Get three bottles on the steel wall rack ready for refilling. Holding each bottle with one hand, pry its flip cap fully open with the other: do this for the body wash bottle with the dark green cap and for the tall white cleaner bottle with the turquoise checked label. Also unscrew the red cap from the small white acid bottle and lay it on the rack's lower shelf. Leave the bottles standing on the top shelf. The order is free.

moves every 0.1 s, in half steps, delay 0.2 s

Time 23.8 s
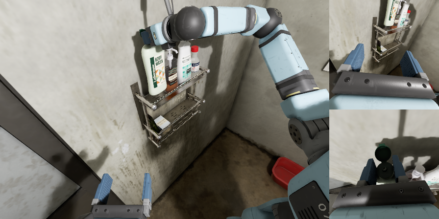C544 R480547389435532569573500569037e592550412 L471587286502500600600500498082e506593146

R500546500e496524514
R501534498500500500500
R501524498
R501512498
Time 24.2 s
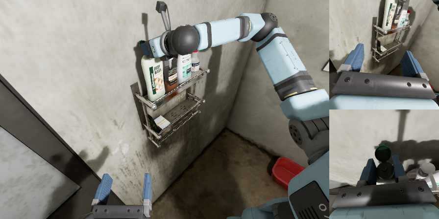C544 R479557389435532569573500569037e591555414 L471587286502500600600500498082e506593146

R502504497
hold
hold
hold
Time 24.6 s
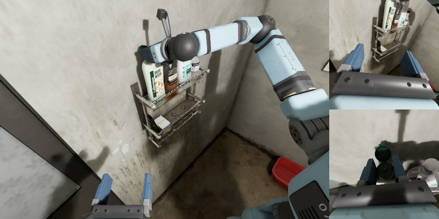C544 R479559389435531569573500569037e591555414 L471587285502500600600500498082e506593146

R500500500500500500500
hold
hold
hold
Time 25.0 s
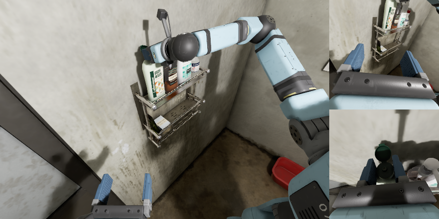C544 R479559389435532569573500569037e591555414 L471587285502500600600500498082e506593146

R499500502500500500513
hold
R500500500
hold
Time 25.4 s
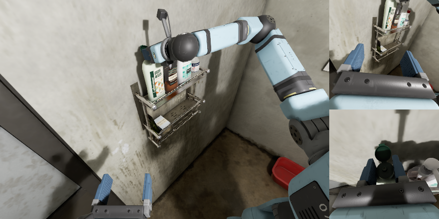C544 R479559389435532569573500569050e591555414 L471587285502500600600500498082e506593146

hold
R506500494
R513498487
R527494474498500499500 L502500501
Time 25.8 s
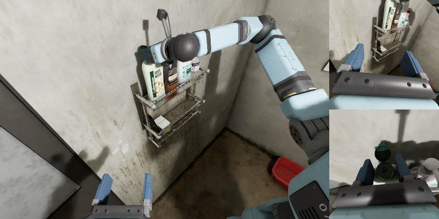C544 R480559389435532569573500569050e591555414 L471587286502500600600500498082e506593146

R540490462498500499510
R551488467 L502500501
R560488482
R566492513e539544528 L501502503
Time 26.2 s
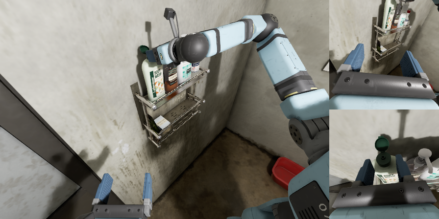C544 R488557382435532569573500569060e594554414 L471587286502500600600500498082e506593146

R573494541e548576539 L501502506
R574496559498500499500e552594541
R573496563 L499500504
R572496562 L499500502
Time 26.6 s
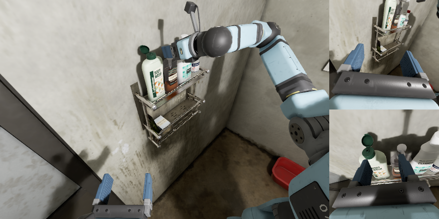C544 R506555390435533568572500569060e604569422 L471588286502500600600500498082e506593147

R570496561498502499500
R568496560
R565496558 L499500502
R549498545
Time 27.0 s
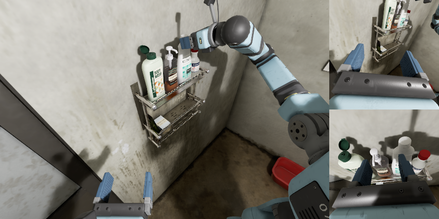C544 R520554401435534568572500569060e610594428 L471588286502500600600500498082e506593147

R530500527
R514498512
hold
hold
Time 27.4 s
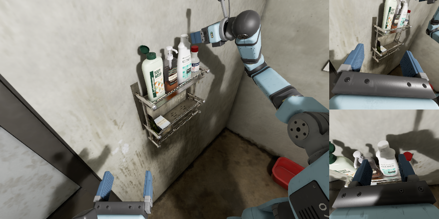C544 R527554408435534568573500569060e609607428 L471588287502500600600500498082e506593147

hold
hold
hold
R491504506
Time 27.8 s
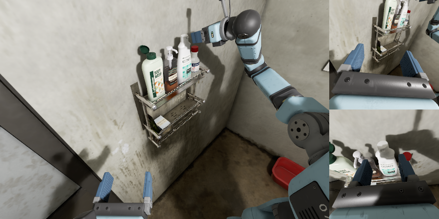C544 R527554408435534568573500569060e609607428 L471588287502500600600500498082e506593147

R484506513500502500500
R473512526498506499500
R463516533500506500500
R462514535500504500500
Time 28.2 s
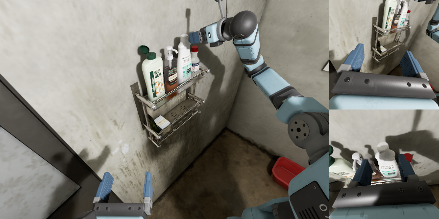C544 R524556411437534570574500567060e609607428 L471588287502500600600500498082e506593147

R467510536
R472506532500502500500
R475506527
R482504519
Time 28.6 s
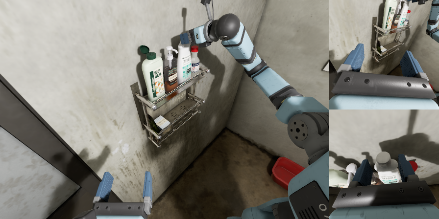C544 R516558419439534571576500565060e609606428 L471588287502500600600500498082e506593147

R489502512
hold
hold
R500500500500500500460
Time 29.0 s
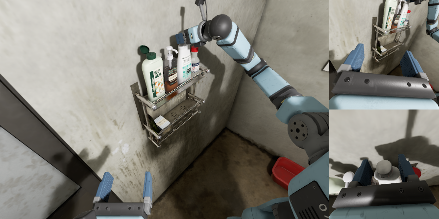C544 R513559422439534571576500565060e609606428 L471588287502500600600500498082e506593147

R500500500500500500460
R500500500500500500460
R500500500500500500460
R500500500500500500468
hold
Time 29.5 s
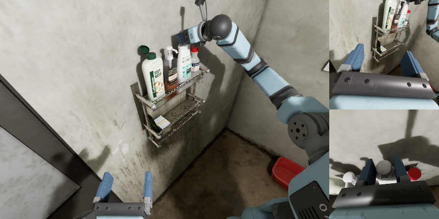C544 R513559422439534571576500565032e609606428 L471588287502500600600500498082e506593147

hold
hold
R500488500
R500474500
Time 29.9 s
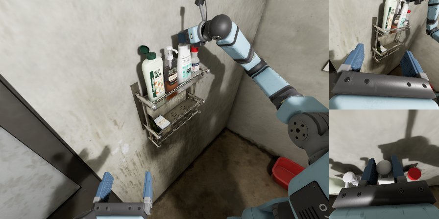C544 R513559422439534571576500565033e609606428 L471588287502500600600500498082e506593147

R502454497
R506438494 L501500498
R517436482
R528444468
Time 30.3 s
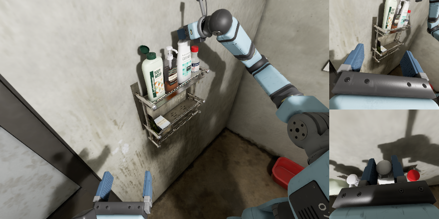C544 R513552422439535571576500565033e610596428 L471588287502500600600500498082e506593147

R542460451503498502500
R548480436
R531496427502494501500e499484497
R506506422500490500500e499474497
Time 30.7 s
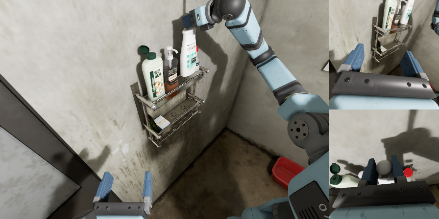C544 R522542412438534571575500566033e611589427 L471588287502500600600500498082e506593147

R476514417500484500500e499460494
R454520410502480501500e492448490
R444524408503478499500
R442524406501476498500
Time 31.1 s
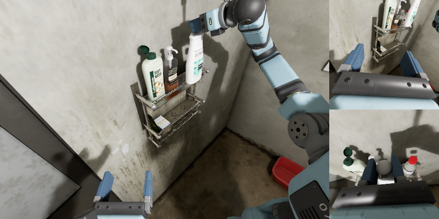C544 R520544396432534565569501572033e610580425 L471588287502500600600500498082e506593147

R446522411501476498500
R447522414503476499500
R446524411503476499500
R444526408501478498500e458438472
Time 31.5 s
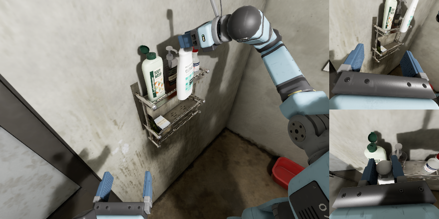C544 R507549376422534552556501583033e606566421 L471588287502500600600500498082e506593147

R442524406501476498500
R442524406501476498500
R446524411501476498500
R449522414503478499500e447458465
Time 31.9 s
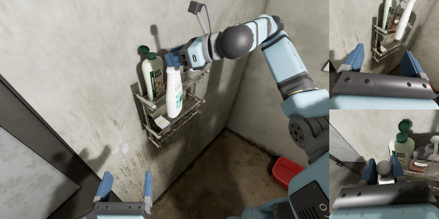C544 R495554356414534538540500591033e596552414 L471588287502500600600500498082e506593147

R449522414502478501500
R444524410500476500500 L502500501
R444526408501476498500 L499500512
R447524407501476498500e433472453 L500500526
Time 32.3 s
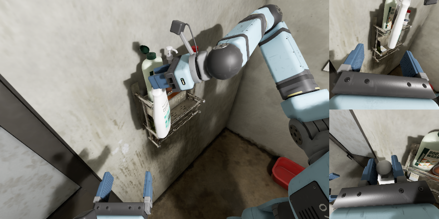C544 R482560334408534521522501597033e584542404 L471588287502500600600500498082e506593147

R452520417501478498500e436484460 L502500547
R457518431500482500500 L505500565
R470514451502486501500 L503500579
R482508469500490500500 L505498580
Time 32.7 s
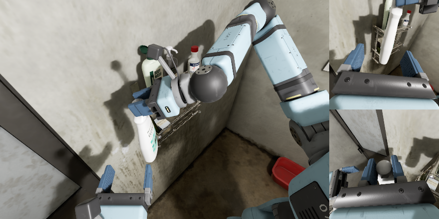C544 R472565317406534508508500600033e570537395 L471588294502500600600500498082e503593156

R493502486 L505498568
L505498551
L503500531
R501498498 L501500517
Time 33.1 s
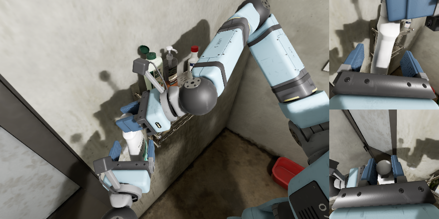C544 R468567311406534502503500600033e567536392 L471588311502500600600500498082e501593170

hold
hold
L501500498500500500460
L503500499500500500460
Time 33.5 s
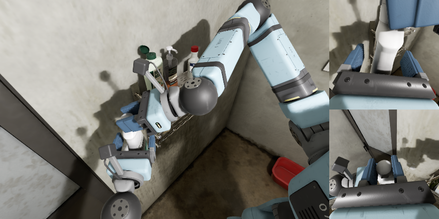C544 R468567311406534502503500600033e567536392 L471588314502500600600500498082e500593173

L502500501500500500460
L500498500500500500460
L503498499500500500460
L501500498500500500460
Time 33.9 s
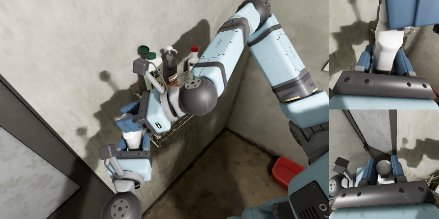C544 R468567311406534502503500600033e567536392 L471588314502500600600500498043e500593173

L503500499500500500490
L502500501500500500490
L502500501500500500490
hold
